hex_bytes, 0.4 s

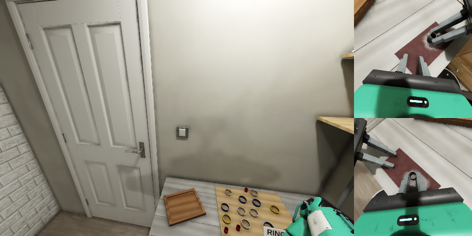R 103 820 262, -49 72 50, 71 -1 70, 20. L 6 828 271, 60 72 35, 50 0 -87, 30. Base. Camera 1604, 0 35 94, 100 0 0

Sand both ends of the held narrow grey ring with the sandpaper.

7478B26F3800800800FFF800800800800800800BA6801802803
